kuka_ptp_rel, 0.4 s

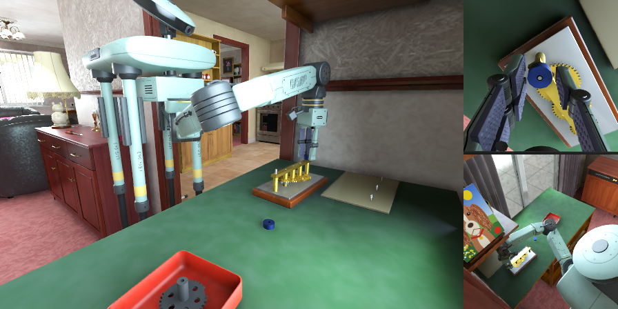R joints 28 102 -72 109 -72 102 -153, 615 209 897, 0 0 -100, 84 -54 0, 32. Torso joints 551. Base. Camera 931 -485 1083, -67 70 -25, 72 69 -1

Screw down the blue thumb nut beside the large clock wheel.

PTP_REL {A1 0.14, A2 -0.16, A3 0.19, A4 0.09, A5 -0.04, A6 0.08, A7 -1.60}
GRIP(16.7)
